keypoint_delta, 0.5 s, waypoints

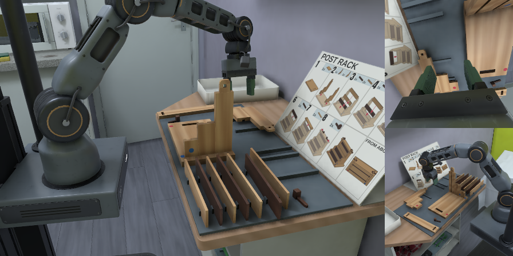R 141 298 900, 5 98 -21, -97 0 -23, 60. Base. Camera 457, -1 42 91, 100 2 0

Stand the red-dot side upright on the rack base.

R578543498465492629474493630 B500500500
